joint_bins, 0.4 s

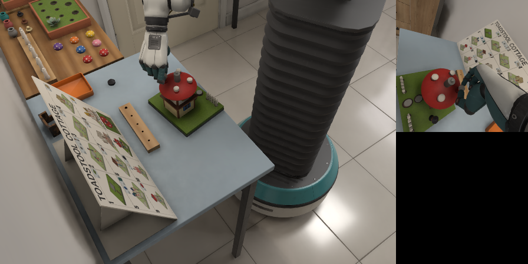R joints 0 46 119 49 -72 1, 432 -339 946, -1 1 -100, 94 35 -1, 4, tips 18 33 106, 18 59 108, 6 45 63, -10 43 56, -22 42 50. Torso joints 402. Base. Camera 1043 107 1684, -52 -29 -80, -46 89 -2

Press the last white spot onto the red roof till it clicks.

129 127 127 128 127 127 0 128 128 128 128 128 128 128 128 128 128 128 128 128 128 128 128 128 128 128
